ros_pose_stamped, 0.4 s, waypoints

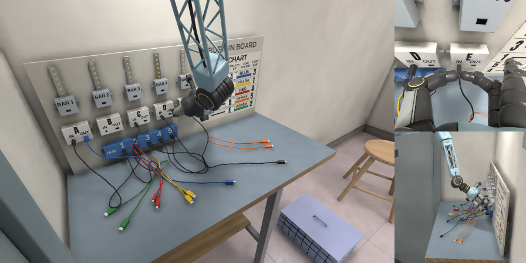R 875 237 159, 82 12 -56, 18 -98 5, 3, tips 0 -16 159, 30 105 172, 0 11 161, -30 94 176. Camera 146 393 505, 83 -22 -51, -27 -96 -3
pose: {position: {x: 0.8754, y: 0.2371, z: 0.1592}, orientation: {x: -0.878, y: -0.092, z: -0.470, w: 0.018}}
gripper: {position: 0.0030}
thumb: {thumb_x: 0.0000, thumb_y: -0.0157, thumb_z: 0.1587}
index: {index_x: 0.0303, index_y: 0.1051, index_z: 0.1722}
middle: {middle_x: 0.0000, middle_y: 0.0106, middle_z: 0.1614}
ring: {ring_x: -0.0303, ring_y: 0.0939, ring_z: 0.1762}

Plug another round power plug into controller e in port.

pose: {position: {x: 0.8759, y: 0.2372, z: 0.1589}, orientation: {x: -0.878, y: -0.092, z: -0.470, w: 0.018}}
gripper: {position: 0.0082}
thumb: {thumb_x: 0.0000, thumb_y: -0.0192, thumb_z: 0.1585}
index: {index_x: 0.0303, index_y: 0.1049, index_z: 0.1728}
middle: {middle_x: 0.0000, middle_y: 0.0143, middle_z: 0.1612}
ring: {ring_x: -0.0303, ring_y: 0.0941, ring_z: 0.1761}
